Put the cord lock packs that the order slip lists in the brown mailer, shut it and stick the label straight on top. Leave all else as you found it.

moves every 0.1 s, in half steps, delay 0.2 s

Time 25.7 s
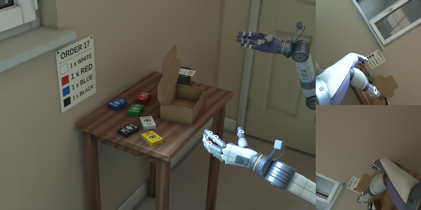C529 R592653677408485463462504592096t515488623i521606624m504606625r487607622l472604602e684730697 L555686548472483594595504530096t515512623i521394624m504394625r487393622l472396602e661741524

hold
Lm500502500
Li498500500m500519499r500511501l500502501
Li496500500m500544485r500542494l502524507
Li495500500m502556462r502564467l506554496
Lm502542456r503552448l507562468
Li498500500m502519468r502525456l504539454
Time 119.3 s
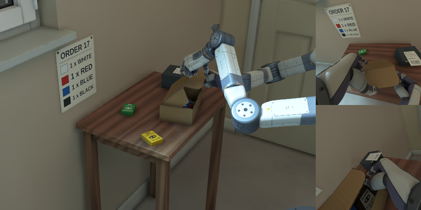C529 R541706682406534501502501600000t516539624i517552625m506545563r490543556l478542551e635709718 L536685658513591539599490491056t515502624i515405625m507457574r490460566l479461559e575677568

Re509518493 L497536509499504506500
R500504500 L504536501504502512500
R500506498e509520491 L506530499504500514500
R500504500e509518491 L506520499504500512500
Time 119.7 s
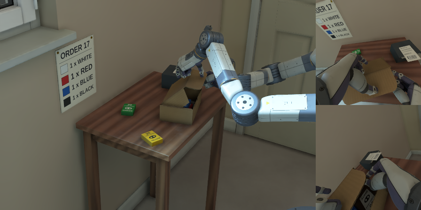C529 R541707682406534501501501600000t516539624i517552625m506545563r490543556l478542551e636712716 L534691662516593534598489484056t515502624i515405625m507457574r490460566l479461559e575680569

Re507512493 L504510499
hold
hold
Ri502488495
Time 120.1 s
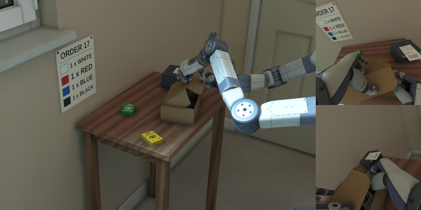C529 R541707682406534501501501600000t515539624i517552625m506545563r490543556l478542551e637714715 L535694662510593536599496484056t515502624i515405625m507457574r490460566l479461559e576683567

Rt500507498i501494498
Rt500499500i500501500
Rt500498500i500502500 L500502500
Rt500496500i499504500
Rt500493500i499509500m500499503r500498502l500499502
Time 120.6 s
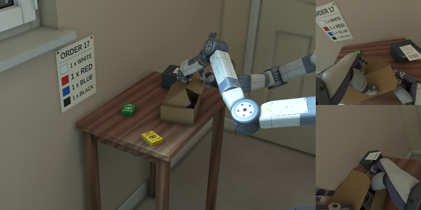C529 R541707682406534501501501600000t515537625i516553625m506545563r490543556l478542551e637714715 L535694662510593536599496484056t516502624i515405625m507457574r490460566l479461559e576683567

Ri499509500m500500504r500499504l500499503
Rt500497500i499506500m500497506r500498507l501498505
Rm500499507l501499503
R508498497m500500504r500500504l501498504e506508497 Lt498499500
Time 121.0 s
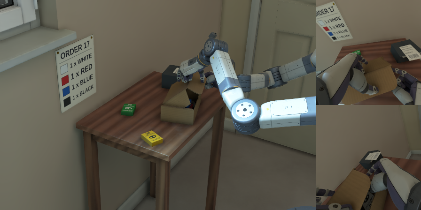C529 R541707682406534501501501600007t515531625i516562625m507544567r490542560l478541554e637714715 L535694662510593536599495484056t516502624i515405625m507457574r490460566l479461559e576683567

R521496495m500501504r500500502e515522492
R541494490r500500502l501499503e528536487
R559492487r500500502l500500502e540546482
R562492498502496498500m500500502r500500502e551542492
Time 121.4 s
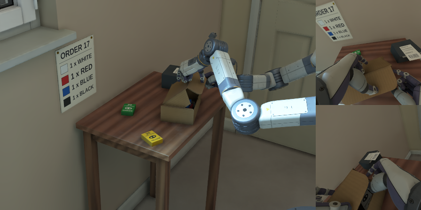C529 R545707681406534501501501600006t515531625i515562625m507543572r490541564l479539558e640718713 L535694662510593536599495484056t515502624i515405625m507457574r490460566l479461559e576683567

R556494520503492495500r500499501l500500501e560520519
R536498539505486491500e556492546
R509500547504480485500e544470560
R482500541505476479500e520460553
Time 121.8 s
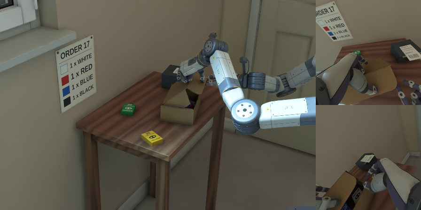C529 R557705684407537496495499600006t515531625i515562625m507543574r490540566l478539560e651722716 L535694662510593536599496484056t515501624i515405625m507457574r490460566l479461559e576683567

R458496527506476473500e490456538 Lt499500501
R442496517508476470500
R435496512510474470500
R433498514508472470500 Lt500501500
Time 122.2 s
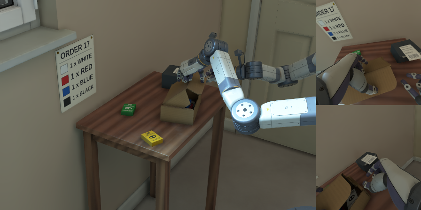C529 R550706689417553483478497598006t515531625i515562625m507543574r490540566l478539560e651714724 L535694662510593536599496484056t514502625i515405625m507457574r490460566l479461559e576683567

R431496515508472472500 Lt500500499
R429496515506470475500e456456505
R428498515506468477500e456456503
R426498518505468477500e455458497
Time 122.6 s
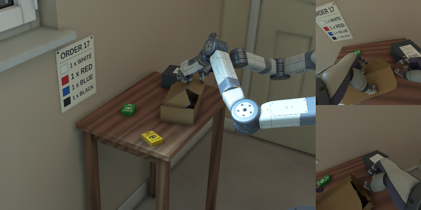C529 R536706692434570471458498591006t515531625i515562625m507543574r490540566l478539560e642706726 L535694662510593536599496484056t514502624i515405625m507457574r490460566l479461559e576683567

R426500516503466479500e452460489
R427500511503466481500
R430504505501464482500 Lt500499500
R434506494501464484500
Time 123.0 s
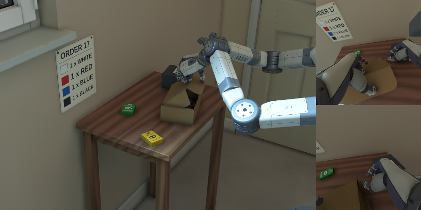C529 R522706695454579459438504578006t515531625i515562625m507543574r490540566l478539560e632698724 L535694662510593536599496484057t515502624i515405625m507457574r490460566l479461559e576683567

R437508484500464486500
R442510467498462486500
R450514453498462486500
R458516440498462488500 Lt501499501
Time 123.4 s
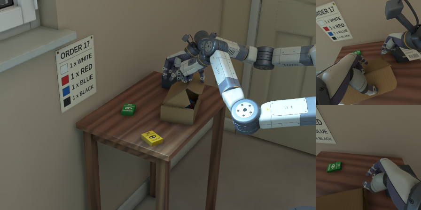C529 R510707691475582449420513559006t515531625i515562625m507543574r490540566l478539560e620690716 L535694662510593536599496484056t515502624i515405625m507457574r490460566l479461559e576683567

R463518433496464488500
R471522434496468490500
R481528440497472492500
R490530459497480496500
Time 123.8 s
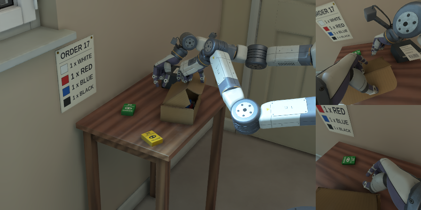C529 R503711678497582443409521536006t515531625i515562625m507543574r490540566l478539560e608684702 L535694662510593536599496484056t515502625i515405625m507457574r490460566l479461559e576683567

R497528480500490498500e491496483
R501520496e500500502
hold
R500502500 Lt499499499
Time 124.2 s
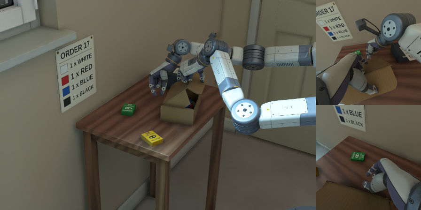C529 R502716672504582443407524527006t515531625i515562625m507543574r490540566l478539560e605682696 L535694662510593536599495484056t516502625i515405625m507457574r490460566l479461559e576683567

hold
Lt499500499
Lt499500500
R506500499
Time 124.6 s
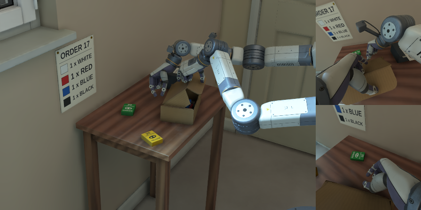C529 R502716672504582443407524528006t515531625i515562625m507543574r490540566l478539560e605682697 L535694662510593536599496484056t515501624i515405625m507457574r490460566l479461559e576683567

R512502496500500498500
R515502496 L498500500501498506500
R514502496 L496500501500496512500
L494502501499496520500
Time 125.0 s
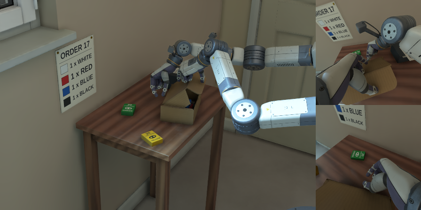C529 R504717671504582442407524528006t515531625i515562625m507543574r490540566l478539560e607684699 L534694662509593537599497484056t515502624i515405625m507457574r490460566l479461559e576683567

L492504501498494529500
L494506501500494536500
L498504500498496539500t499497501
L500506502498498539500
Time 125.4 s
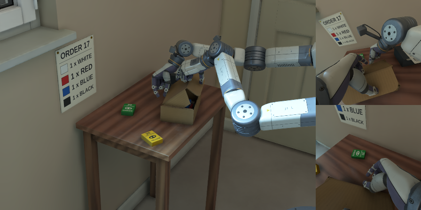C529 R505716671504582442407524528005t515532624i515562625m507543574r490540566l478539560e607685699 L533694662490593536598516488058t515504624i515405625m507457574r490460566l479461559e576685565

L500508502498496539500e502510488
Rt499498500 L502512500500496538500t499496501e503516483
L502512500502498538500e504518487
L502514500505498532500
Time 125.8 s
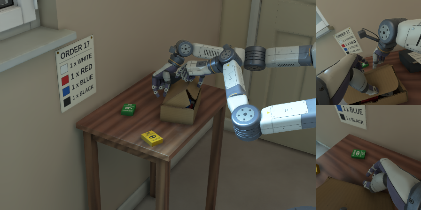C529 R505716671504582442407524527005t515532624i515562625m507543574r490540566l478539560e607685699 L532695662464587534590541490057t515503625i515405625m507457574r490460566l479461559e576687563

R500502500t499497500 L500510500504500524500
L498508500502500514500t499497500
hold
Rt499496501
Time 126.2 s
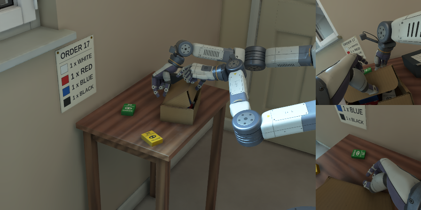C529 R505716671505582442407524527005t515533624i515562625m507543574r490540566l478539560e607685699 L532696662450579536582556491056t515501625i515405625m507457574r490460566l479461559e577691561

hold
Lt498498500
Rt498496501 L498504500501500504500
L502510498501500508500
Rt498496501 L504518497504498514500
L508526497505498517500
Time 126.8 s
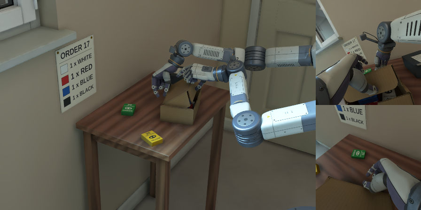C529 R505716671505582442407525527005t515532624i515562625m507543574r490540566l478539560e607685699 L533697663448577537581558491055t515501624i515405625m507457574r490460566l479461559e578692560

L510530498503500520500
Rt498496500 L508524499503500518500t499499500
L506520497502500512500t499500500
hold
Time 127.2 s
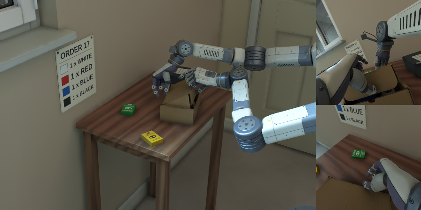C529 R505716671505582442407525527006t515531625i515562625m507543574r490540566l478539560e607685699 L534701662440570539574567493055t515500625i515405625m507457574r490460566l479461559e579697559

L498506500500500502500
Lt499500500
Lt499500500
hold
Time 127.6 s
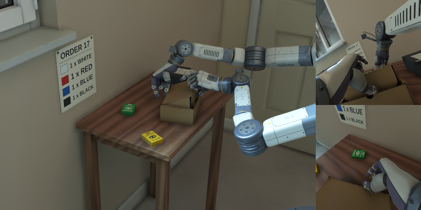C529 R505716671505582442407525527006t515531624i515562625m507543574r490540566l478539560e607685699 L535702662437567540571570494055t514501624i515405625m507457574r490460566l479461559e580698558

R499490506503502504500t499497501 L496504499499500496500e496492501
R498476514505504507500 L498504498498500490500t500501500
R499462533510506513500 L500506498495500479500
R501458548515510520500t500501500 L504508499491500469500
R507462560520512525500t501503499 L512514498491500467500m499500500
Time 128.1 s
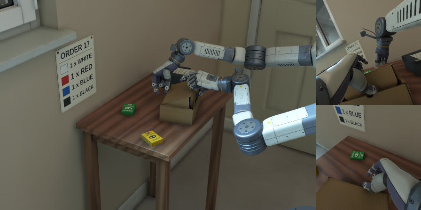C529 R504712674499584446407519531009t514528625i515562625m507543574r490540566l478539560e609684703 L535703662443572539576564493054t515499625i515405625m507456574r490460566l479461559e579696558

R516470562522512527500 L520524497493500467500t499504499m499500501
R527474558522512525500 L524538496494500473500t500506499e502504502
R537480553522512525500 L525550494495500483500t500509499r500500501e506514497
R544486550522510527500 L521560495t500514498e511524492
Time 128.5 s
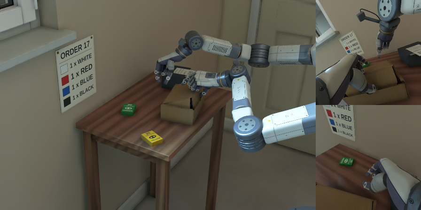C529 R507705687479589460408497540006t515531624i515562625m507543574r490540566l478539560e617687715 L539705661459585535588546490047t515492625i515405625m506456574r490460565l479461559e579695559

R550494547524510527500 L514570498500500500500t498520498e515534492
R553500542524510525500 L504564501t497521497
R558504537524510525500 L504568501t496525497i500501501m501500500
R560508535522510525500 L500560500496500499500t495530495i499502501
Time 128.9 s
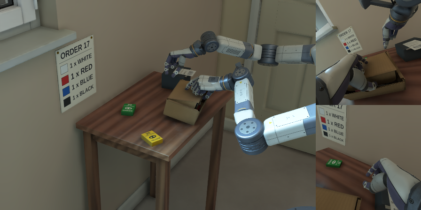C529 R518702697459589478415472544006t515531624i515562625m507543574r490540566l478539560e632692727 L543710660460584536588546490042t518487626i516403625m506456575r490460566l479461559e580698558

R564510533522508525500 L498550500t494531494
R563510527524508525500e576516535 L496528503t492533492
R565508524524510525500 L496504501t492532491
R562510521524510525500 L485480494499502494500t496507498i499505501m500500499r500500499
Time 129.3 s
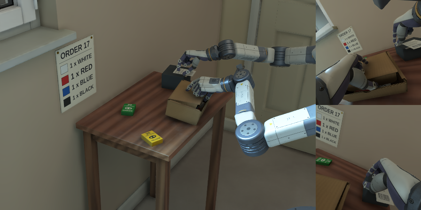C529 R531703704443582496425449543006t515531624i515562625m507543574r490540566l478539560e648697735 L543710660460585535588545490050t518496626i516406626m507456575r490460566l479461559e580698558

R560510519524508527500 L465458485505506491500t500486502i500510501m500500497r500500497l500500498e488472478
R552514520524508527500 L437446471510510486500t502473505i501514501l501500497e485462458
R542520520524508527500 L415452461513514478500t502480502m500500497r500500497e487462445
R530530522524510527500 L398462453516516471500t500504499i499490499m499500500r500500499l501500500e491466445
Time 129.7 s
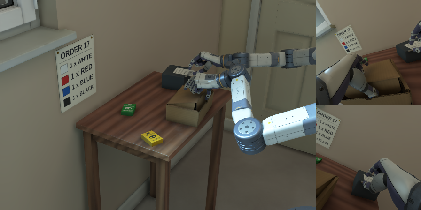C529 R543704709429569514439430537006t515531624i515562625m507543574r490540566l478539560e662700738 L537703657468587538591539487048t515498625i515415627m507456572r490460564l479461558e578693554

R522534523524508527500 L396464454518518471500m500500503r500500502l500500502e492466459
R518532524522508525500 L413468461517516477500m500500503e493470471
R515526518518506522500 L437474471512510484500t499505499i500496499
R510516511510504515500 L465486483507506491500t500502500r500499501l500500501
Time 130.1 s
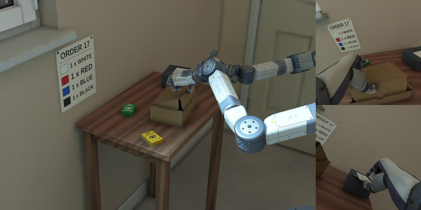C529 R548710714419551528455415527006t515531624i515562625m507543574r490540566l478539560e670706736 L518696649491586550595522479055t515501625i515406626m506456574r490460565l479461558e576686546

Lt500499500
L498500498t500499500
hold
hold
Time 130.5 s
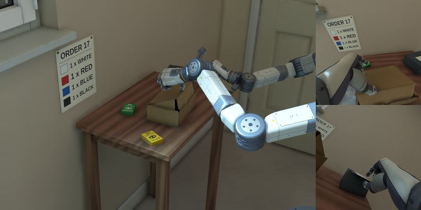C529 R549711715416545532461411523006t515531624i515562625m507543574r490540566l478539560e672708735 L513694647496585553596519477056t515502624i515405625m506456574r490459566l479461559e576684545

hold
hold
L500504502
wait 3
Lt502499500i500499500
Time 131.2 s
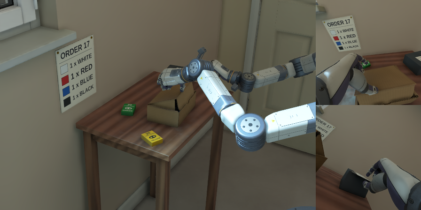C529 R549711715416545532461411523006t515531624i515562625m507543574r490540566l478539560e672708735 L513694647495585553595519477056t515502624i515405625m506456574r490459566l479461559e576685545

Lt522490501i502491498m499500510r500501503
Lt549462493i505476491m498483538r499499521l500501509
Lt556435475i508460478m497435550r495468551l495489534
Lt532418458i510462475m499401524r492415542l485450543
Lt498428456m500407489r493398509l478423521
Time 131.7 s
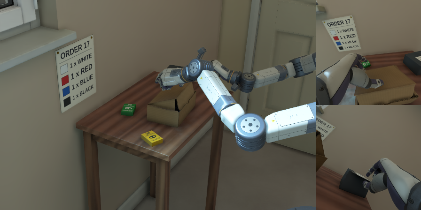C529 R549711715416545532461411523006t515531624i515562625m507543574r490540566l478539560e672708735 L513694647495585553596519477044t562470619i519381617m504440613r489458590l480462571e576685545

Lt482455471i504490490l485428493
Ll495461481
Lt489493497r500493493l501490491
L502502500r500498497l501497496
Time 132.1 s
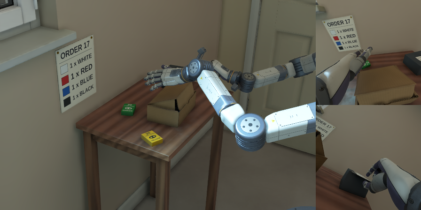C529 R549711715416545532461411523006t515531624i515562625m507543574r490540566l478539560e672708735 L513694647495585553596519477032t561399575i526357598m504348603r482357601l459381590e576685545

L508506501497498505500l500497497
L517510503494496511500
L529516506489494518500l500499499
L540522508486494525500
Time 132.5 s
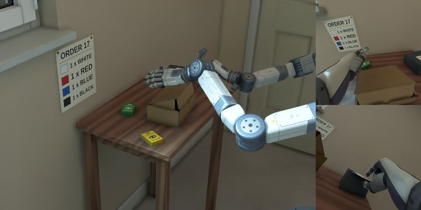C529 R549711715416545532461411523006t515531624i515562625m507543574r490540566l478539560e672708735 L515695647492586551595522478029t555396574i526357597m504347603r482356598l460377585e576685545

L546524509484494529500
L548528511482492529500
L548528511482492529500
L551528512483492531500
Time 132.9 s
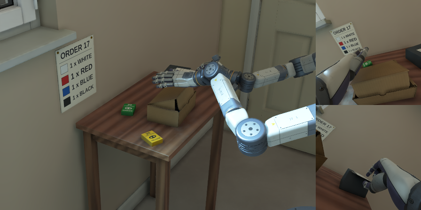C529 R549711715416545532461411523006t515531624i515562625m507543574r490540566l478539560e672708735 L523700648473587540590538480029t555396574i526357597m504347602r482355598l460377585e577690545

L548528511483492531500e505518517
L546528511482492529500e503516522
L544530509484494529500e506518523
L542532508486494525500
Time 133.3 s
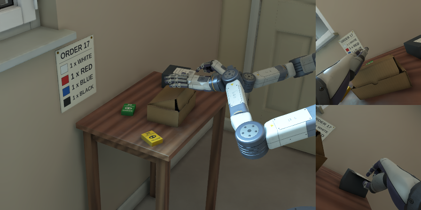C529 R549711715416545532461411523006t515531624i515562625m507543574r490540566l478539560e672709735 L532706650452583528581554479029t555396574i526357597m504347602r482355598l460377585e578694549

L529532506489496518500
L519532503492496511500
L509528503
L502520502
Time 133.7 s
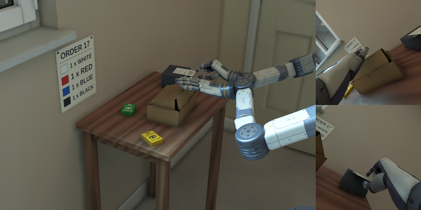C529 R549711715416545532461411523006t515531624i515562625m507543574r490540566l478539560e672709735 L538712651439577519574564477029t555396575i526357597m504347602r482355598l460377585e580699552

L498510498500500500500
hold
hold
hold
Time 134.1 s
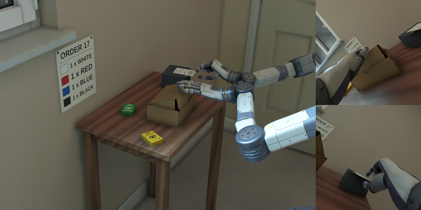C529 R549711715416545532461411523006t515531624i515562625m507543574r490540566l478539560e672709735 L539715651439577519573564477029t555396574i526357597m504347602r482355598l460377585e581700552

hold
hold
L500498500
hold
L500498500
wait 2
L498506500
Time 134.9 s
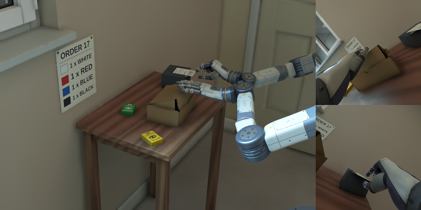C529 R549711715416545532461411523006t515531624i515562625m507543574r490540566l478539560e672709735 L539714651439577519573564477029t555396575i526357597m504347602r482355598l460377585e581700552

L498514500
L498522502
L500526502e504506497
L502526500e504506497
L504522497e503508495
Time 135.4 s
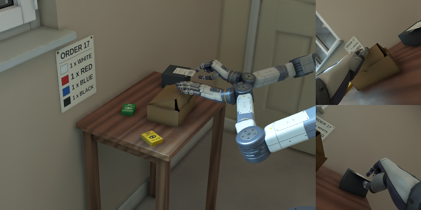C529 R549711715416545532461411523006t515531624i515562625m507543574r490540566l478539560e672708735 L538717651439577519573564477029t555396575i526357597m504347602r482355598l460377585e582701552

L506524497500500500500e505510495
L504522497
L502518498
L502512500
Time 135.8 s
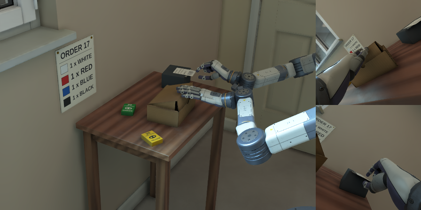C529 R549711715416545532461411523006t515531624i515562625m507543574r490540566l478539560e672708735 L539722651438576519573565477030t555396575i527356596m504347602r482355597l460377585e583703552

L500508500
Li501502501
L500502500
Li500501501
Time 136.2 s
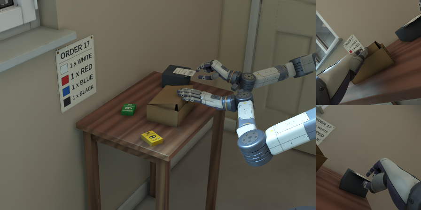C529 R549711715416545532461411523006t515531624i515562625m507543574r490540566l478539560e672708735 L539724650438576519573565477030t555396575i527356596m504347602r482355597l460377585e583704552

Li500502502
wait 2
L500504500i500502502
L502510500i500501502
L502518498
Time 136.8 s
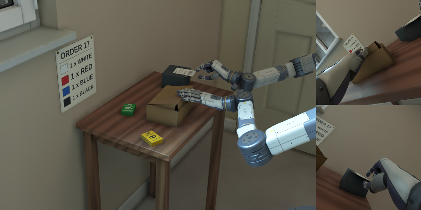C529 R549711715416545532461411523006t515531624i515562625m507543574r490540566l478539560e672708735 L539724650438576519573565477028t555396575i527358598m504347602r482355597l460377585e583704552

L502520498
L502518500i500499500
L500514500i500499499
hold
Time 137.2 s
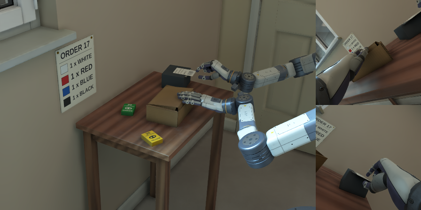C529 R549711715416545532461411523006t515531624i515562625m507543574r490540566l478539560e672708735 L540728650438576519573565477029t555396575i527357598m504347602r482355597l460377585e584706551

Li500503504
Li500505505
Li500502502
Li500503503
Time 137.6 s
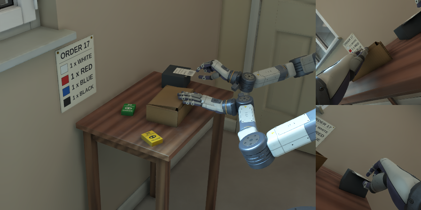C529 R549711715416545532461411523006t515531624i515562625m507543574r490540566l478539560e672708735 L540728650438576520572565478030t555396575i527356596m504347602r482355597l460377585e584706551

L500504500i500501501
L500498500i500501501
L500492500
L500486500
L500482500
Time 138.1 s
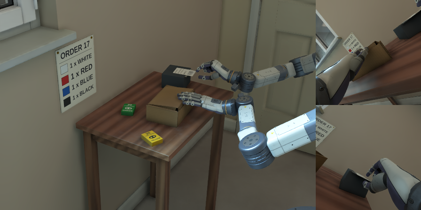C529 R549711715416545532461411523006t515531624i515562625m507543574r490540566l478539560e672708735 L540728650438576519573565477029t555396575i527356597m504347602r482355597l460377585e584706551

L500484500
L500490500
hold
L500498500
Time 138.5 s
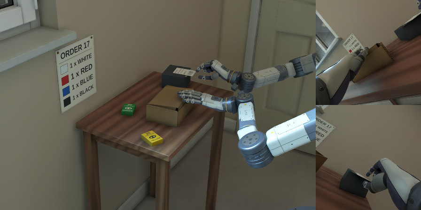C529 R549711715416545532461411523006t515531624i515562625m507543574r490540566l478539560e672708735 L540725650439577519573564477029t555396575i527357597m504347602r482355597l460377585e584705551

Le496494499
hold
hold
R493496493495496495500t500494500i500506500 L498490498
